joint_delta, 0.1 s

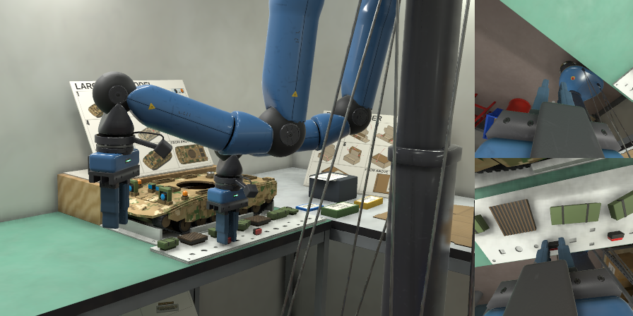R joints -51 4 80 0 -83 59, 317 74 17, 1 0 -100, -14 -99 0, 20. L joints 54 -3 113 0 -109 -38, 276 482 155, 0 0 -100, 28 -96 0, 22. Torso joints 815. Base. Camera -486 1229 444, 55 -82 -16, -83 -56 3

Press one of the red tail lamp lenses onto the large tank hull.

R505494545501459492481 L500500501500500500500 B500500500
